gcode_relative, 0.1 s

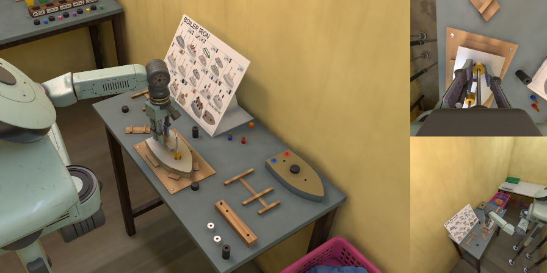R 603 253 63, 0 1 -100, 98 22 0, 24. Base. Camera 122 -726 1023, 41 62 -67, 83 -55 0

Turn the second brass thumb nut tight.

G91 G1 X0.0 Y0.0 Z0.0 A0.0 B0.0 C-10.7 S16.3
